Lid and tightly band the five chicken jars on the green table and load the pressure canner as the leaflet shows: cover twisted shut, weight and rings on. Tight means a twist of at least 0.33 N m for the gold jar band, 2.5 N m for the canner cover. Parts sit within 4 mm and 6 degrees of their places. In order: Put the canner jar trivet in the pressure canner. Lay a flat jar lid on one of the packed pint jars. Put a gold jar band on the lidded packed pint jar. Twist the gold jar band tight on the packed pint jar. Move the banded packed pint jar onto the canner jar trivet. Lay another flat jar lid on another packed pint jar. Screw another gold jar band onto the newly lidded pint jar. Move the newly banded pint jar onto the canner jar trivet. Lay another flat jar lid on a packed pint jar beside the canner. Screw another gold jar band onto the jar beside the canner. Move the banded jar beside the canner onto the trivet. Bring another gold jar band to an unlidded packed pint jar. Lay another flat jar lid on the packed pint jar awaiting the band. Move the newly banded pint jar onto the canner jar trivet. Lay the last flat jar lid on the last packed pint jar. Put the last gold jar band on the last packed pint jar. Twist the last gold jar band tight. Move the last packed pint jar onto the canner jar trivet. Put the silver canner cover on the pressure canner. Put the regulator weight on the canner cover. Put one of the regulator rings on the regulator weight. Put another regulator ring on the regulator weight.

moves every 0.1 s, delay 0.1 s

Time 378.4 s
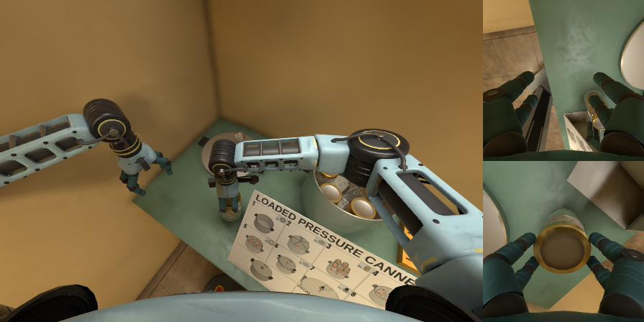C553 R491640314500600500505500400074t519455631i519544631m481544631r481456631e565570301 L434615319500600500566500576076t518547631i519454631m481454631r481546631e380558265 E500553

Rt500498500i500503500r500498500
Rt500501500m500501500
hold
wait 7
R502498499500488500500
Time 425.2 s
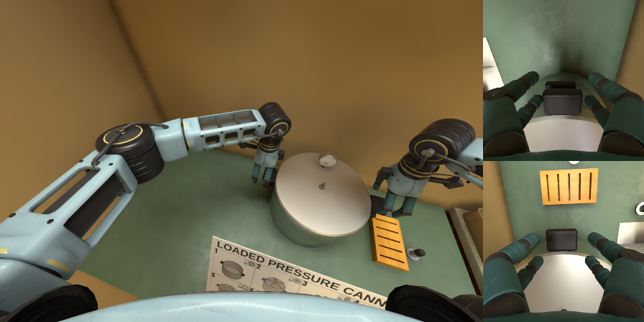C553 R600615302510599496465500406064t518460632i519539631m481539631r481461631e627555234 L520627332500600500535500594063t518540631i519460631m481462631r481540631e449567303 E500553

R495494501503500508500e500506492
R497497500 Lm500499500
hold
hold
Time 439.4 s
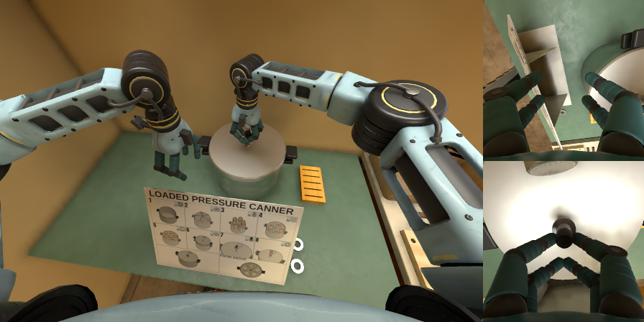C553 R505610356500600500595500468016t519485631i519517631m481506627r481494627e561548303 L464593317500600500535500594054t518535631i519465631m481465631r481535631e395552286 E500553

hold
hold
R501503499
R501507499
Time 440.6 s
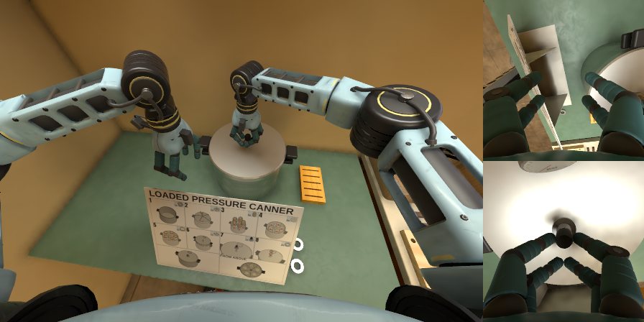C553 R505614356500600500595500468027t519479631i519522631m481511628r481489628e561550303 L464593317500600500535500594054t518535631i519465631m481465631r481535631e395552286 E500553

Ri500501500m500510503r500490503
Ri500499500m500507502r500493502
hold
hold
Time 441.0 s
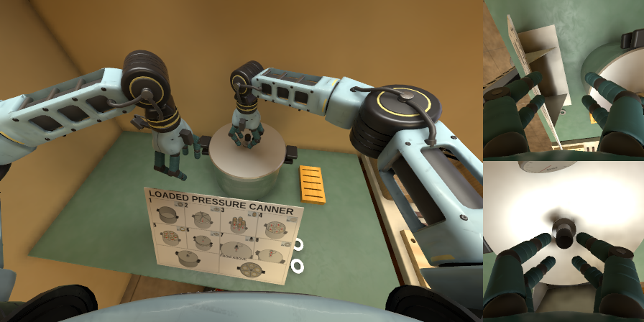C553 R505614356500600500595500468031t519477631i519524631m481521631r481479631e560550303 L464593317500600500535500594054t518535631i519465631m481465631r481535631e395552286 E500553

R502493494500502500500
R503486489500505500500m500501500r500499500
R504476481500513500500
R505470475500523500500t500494500i500506500m500507500r500493500
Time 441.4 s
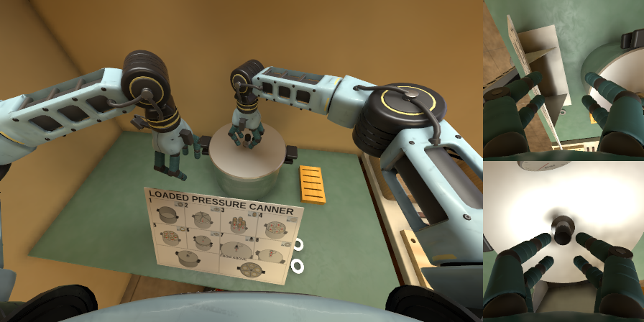C553 R506610353500600501593500463031t519477631i519523631m481523631r481477631e564547302 L464593317500600500535500594054t518535631i519465631m481465631r481535631e395552286 E500553

R506468473500535500500t500488500i500512500m500513500r500488500
R506468475499544500500i500511500m500511500r500489500
R505471478499548500500
R504474481499546500500e508481495
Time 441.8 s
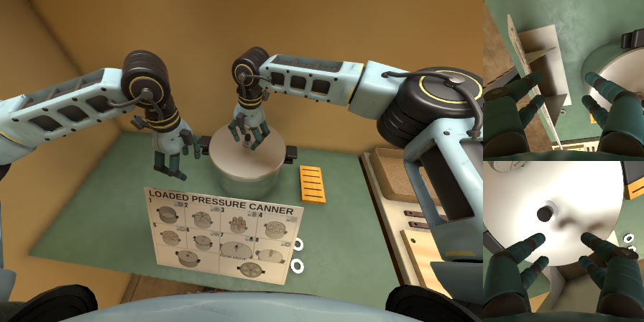C553 R507601346500600501572501430051t519466631i519533631m481533631r481467631e570540301 L464593317500600500535500594054t518535631i519465631m481465631r481535631e395552286 E500553

R503481485499537500500r500498500
R503486489499527500500
R502492493499516500500
hold
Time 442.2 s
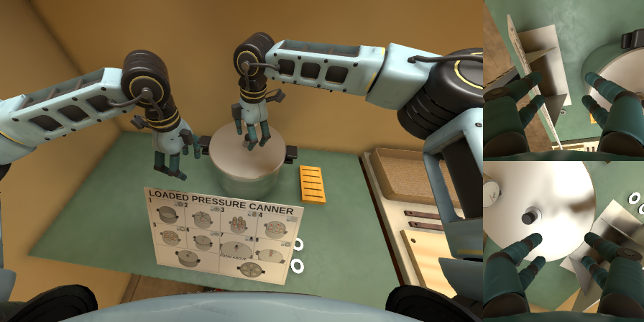C553 R508594341500600501537500407054t519465631i519535631m481534631r481465631e573536300 L464593317500600500535500594054t518535631i519465631m481465631r481535631e395552286 E500553

hold
hold
hold
B497498499
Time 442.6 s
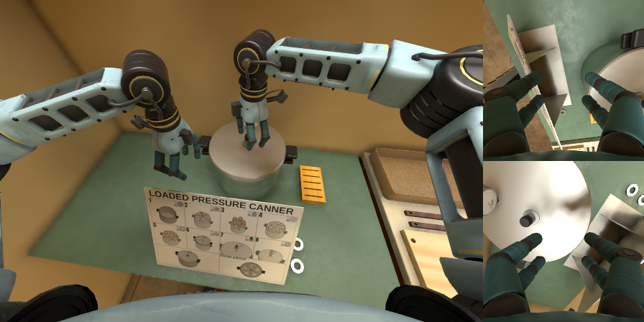C553 R508594341500600500533500406054t519465631i519535631m481534631r481465631e573536299 L464593317500600500535500594054t518535631i519465631m481465631r481535631e395552286 E500553

B490493496
B479487492
B469480488
B460474485
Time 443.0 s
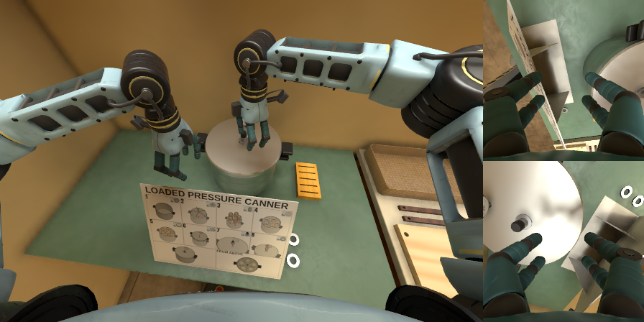C553 R509594340501600500533499406054t519465631i519535631m481534631r481465631e575535297 L464594316501600499535500594054t518535631i519465631m481465631r481535631e397552284 E500553

B453469482
B448467480
R500500499 B447466480
B448467480
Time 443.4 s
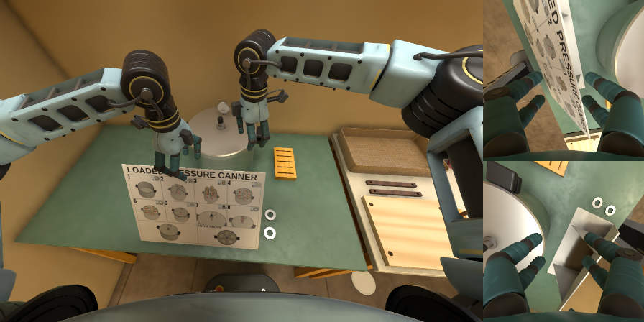C553 R508594340500600500533500406054t519465631i519535631m481534631r481465631e572535300 L464593316500600500535500594054t518535631i519465631m481465631r481535631e395552286 E500553

B451469481
B456473483
B464477487
B474483490
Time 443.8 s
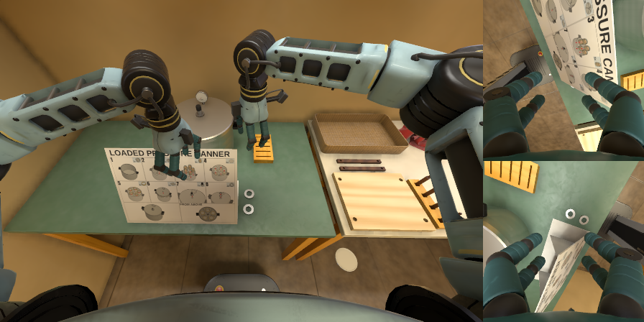C552 R508593341500600500533500406054t519465631i519535631m481534631r481465631e570536303 L463593317500600500535500594054t518535631i519465631m481465631r481535631e393552289 E500553

B486490494
hold
hold
hold
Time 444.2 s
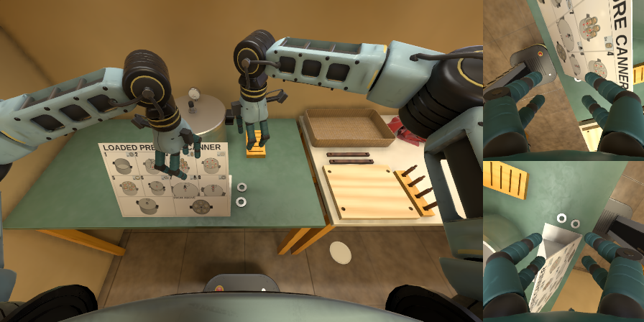C553 R508594341500600500533500406054t519465631i519535631m481534631r481465631e573536299 L464594317500600499535501594054t518535631i519465631m481465631r481535631e396552286 E500553

hold
hold
hold
hold
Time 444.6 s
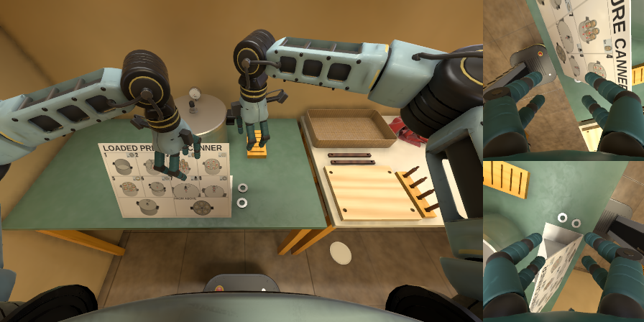C553 R508593341500600500533500406054t519465631i519535631m481534631r481465631e572535300 L464593317500600500535500594054t518535631i519465631m481465631r481535631e395552287 E500553

hold
hold
hold
hold
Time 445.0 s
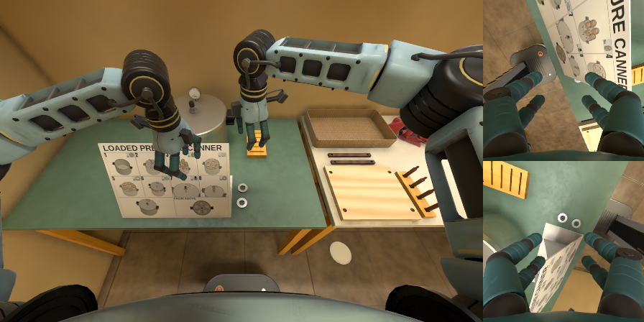C553 R508594341500600500533500406054t519465631i519535631m481534631r481465631e573536299 L464593317500600500535500594054t518535631i519465631m481465631r481535631e395552286 E500553

R501508498
R500520499
R499540500
R499557500
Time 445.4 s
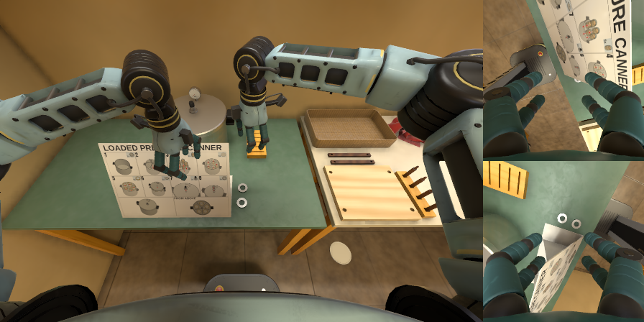C553 R508600341500600500533500406054t519465631i519535631m481534631r481465631e572538300 L464593317500600500535500594054t518535631i519465631m481465631r481535631e395552286 E500553

R499570499
R500576498
R500579498
R500580498
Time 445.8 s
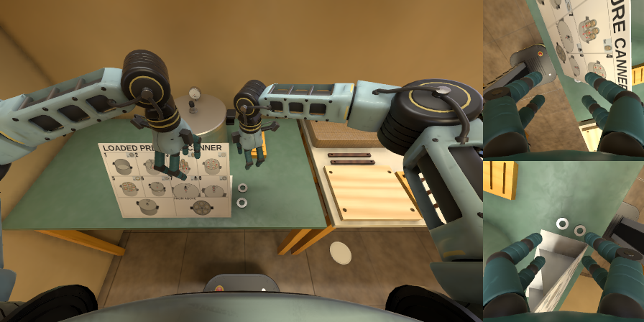C553 R507625341501600499533499406054t519465631i519535631m481535631r481465631e570550302 L464593317500600500535500594054t518535631i519465631m481465631r481535631e395552286 E500553

R501578498
R501572498
R501557498
R501540499
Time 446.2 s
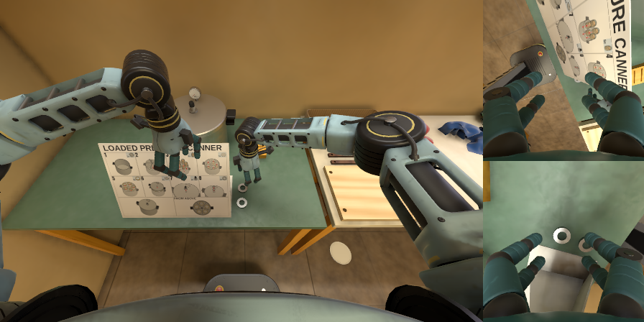C553 R507652341501600499533499406054t519465631i519535631m481535631r481465631e565564302 L464593317500600500535500594054t518535631i519465631m481465631r481535631e395552286 E500553

R502523499
R501510499
hold
hold
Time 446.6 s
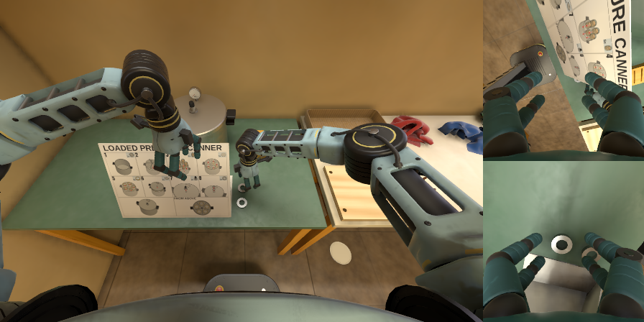C553 R507656341500600500533500406054t519465631i519535631m481535631r481465631e564567301 L464593317500600500535500594054t518535631i519465631m481465631r481535631e395552286 E500553

hold
R500506500500499500500
R500515501
R500527500
R500534500t500501500i500499500m500499500r500501500
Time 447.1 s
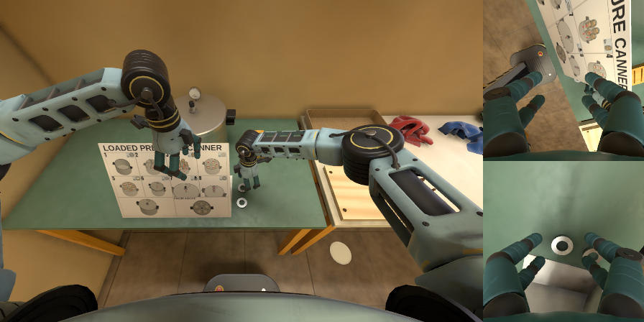C553 R507661341500600499534499406054t519465631i519535631m481535631r481465631e561570301 L464593317500600500535500594054t518535631i519465631m481465631r481535631e395552286 E500553

R501530499t500504500i500493500m500494500r500507500
R501521499t500501500i500499500m500499500r500501500
R501511499t500504499i500494499m500494499r500506499
Rt500499500i500501500m500501500r500499500
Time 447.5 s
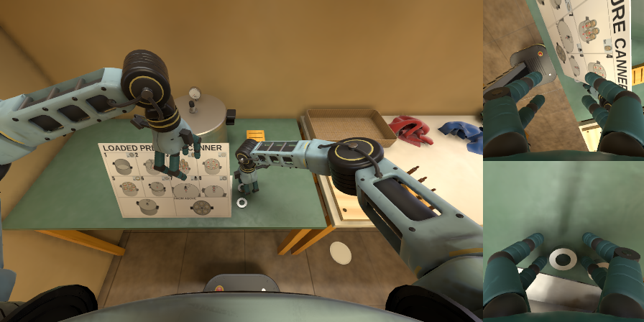C553 R507669341500600500534499406049t519467631i519532631m481531631r481469631e558575299 L464593317500600500535500594054t518535631i519465631m481465631r481535631e395552286 E500553

Ri500501500
Rt500511501i500488501m500490501r500511501
Ri500488500
Rt500509500i500492500m500493500r500508500
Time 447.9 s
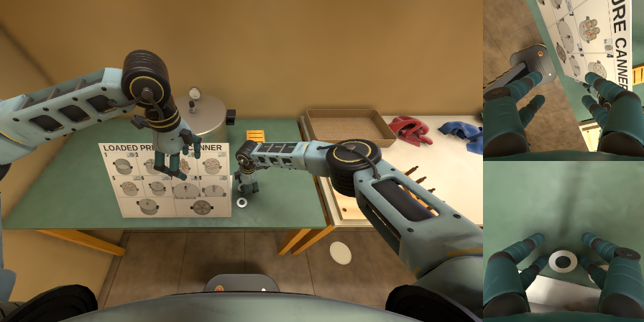C553 R507669342500600500534500406037t519474631i519527632m481526631r481473631e558575300 L464593317500600500535500594054t518535631i519465631m481465631r481535631e395552287 E500553

Rt500502499i500494499m500494499r500506499
Rt500503498i500493497m500489497r500511497
Rt500505498i500489496m500485496r500514496
Ri500491497m500486496
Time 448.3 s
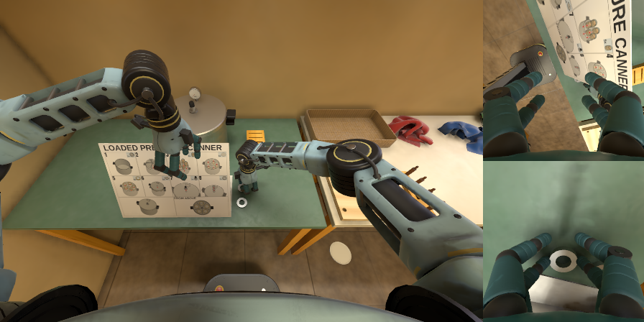C553 R507669342500600500534500406025t519479630i519520630m481525631r481474631e558576300 L464593317500600500535500594054t518535631i519465631m481465631r481535631e395552287 E500553

hold
Ri500498500
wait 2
R501494499
R501484499 L501500500500501500500
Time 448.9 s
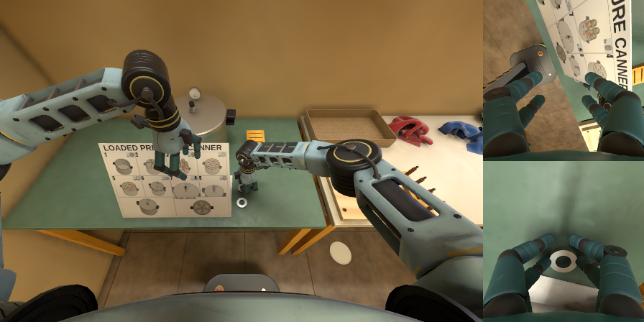C553 R507669342500600499534500406015t519482629i519513628m481525631r481475631e558575299 L464593317500600500535500594054t518535631i519465631m481465631r481535631e395552287 E500553

R500464499 L504501499500506500500
R501447498e516465509 L508502499501514500500
R501433498 L515504499501527500500
R501427499500500500500 L520507501501538500500
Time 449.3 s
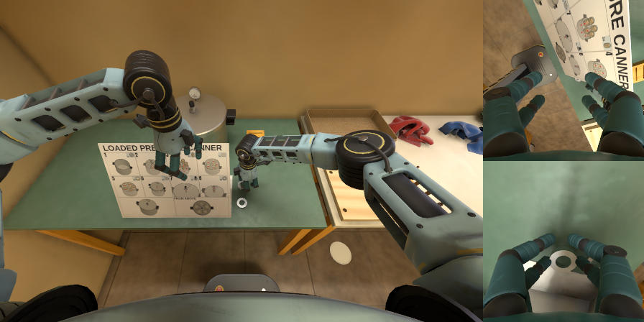C553 R507654341500600500534500406014t519482629i519513628m481525631r481475631e564565302 L466594317500600500549500587054t518535631i519465631m481465631r481535631e397553288 E500553

R501424499 L525509502500547500500
R501423499 L527510502500552500500
R504426497 L528510502500554500500
R509431495 L528510502501555500500
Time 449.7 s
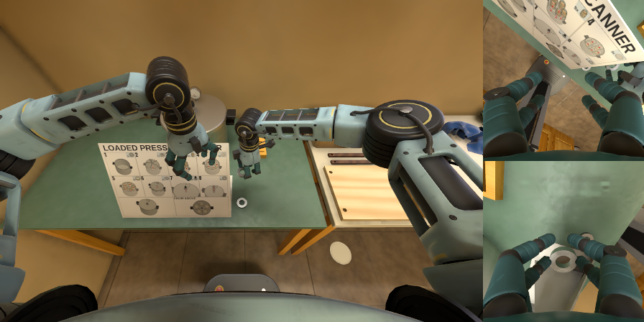C553 R507628341500600501534501406014t519482629i519513628m481525631r481475631e570551302 L475598318500600499589500545054t518535631i519465631m481465631r481535631e404554293 E500553

R522446490 L528510501501555500500
R537462485 L528510502501555500500
R553480479 L528510502500555499500
R564493475 L528510502500555499500
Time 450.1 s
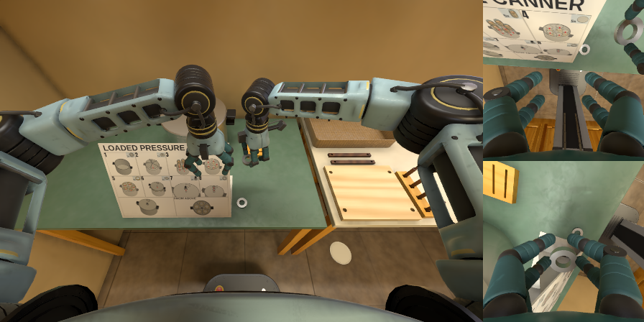C553 R518613337500600501534501406014t519482629i519513628m481525631r481475631e583543298 L484601319500600499598500481054t518535631i519465631m481465631r481535631e412556297 E500553

R570500472 L528510502501555499500
R572503471 L528510502501555499500
R572503471e558502456 L527510501501555500500
R571503471e552503452 L526512502501554500500
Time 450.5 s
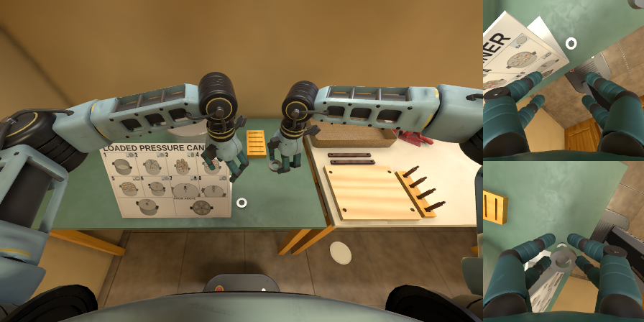C553 R538614329500600501534501406014t519482629i519513628m481525631r481475631e604543285 L492604320500600499572500430054t518535631i519465631m481465631r481535631e420557301 E500553

R568503472 L525518502501552500500
R562502473 L523528502500548499500
R549502479 L518542501500539499500
R534501485 L514557501500530499500
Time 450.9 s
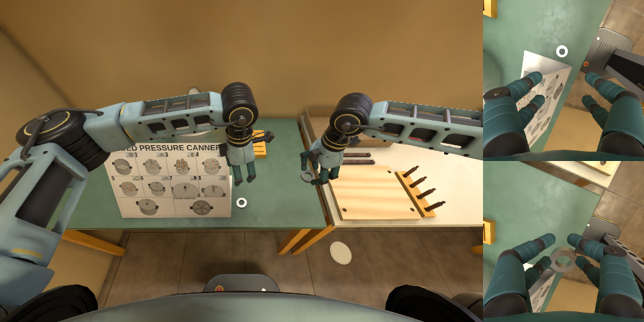C553 R563615320499600501534501406014t519482629i519513628m481525631r481475631e618546268 L502614321499600499513499401054t518535631i519465631m481465631r481535631e428561303 E500553

R519501491 L509569500501522499500
L506576500501516499500
L504577499501512499500
L504572499501511499500
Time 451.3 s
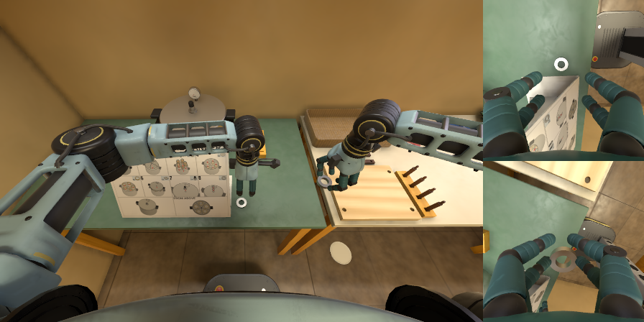C553 R568615317500600500534500406014t519482629i519513628m481525631r481475631e621547263 L505639322499600499491499400054t518535631i519465631m481465631r481535631e433571301 E500553

L503557499501508499500
L502541499501506499500
L500523499
hold
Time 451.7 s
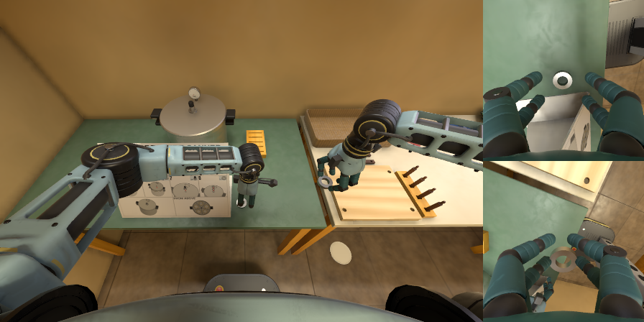C553 R568615317500600500534500406014t519482629i519513628m481525631r481475631e621547263 L506655322500600499482499402054t518535631i519465631m481465631r481535631e436578299 E500553

hold
hold
hold
hold
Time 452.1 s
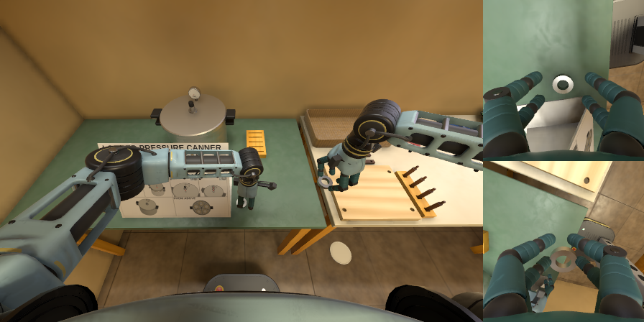C553 R568615317500600500534500406014t519482629i519513628m481525631r481475631e621547263 L506656322500600500482500402054t518535631i519465631m481465631r481535631e436578299 E500553

hold
R498498499 L498499499
R497498499
hold
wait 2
